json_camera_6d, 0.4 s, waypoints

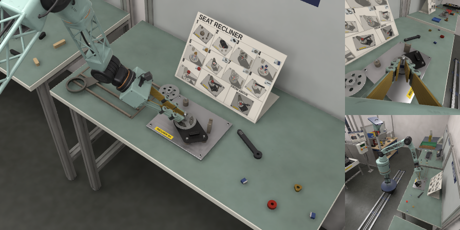R 21 -3 1686, 77 49 42, -13 76 -64, 17. Base. Camera 2242, 0 -64 -77
{"arm": {"position": [0.021, -0.003, 1.686], "rotation": [0.630, -0.431, -0.647, -0.132, 0.761, -0.635], "gripper": 0.017}, "base": [0.000, 0.000, 0.000]}

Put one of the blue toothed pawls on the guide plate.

{"arm": {"position": [0.020, -0.003, 1.686], "rotation": [0.630, -0.430, -0.646, -0.132, 0.761, -0.635], "gripper": 0.027}, "base": [0.000, 0.000, 0.000]}
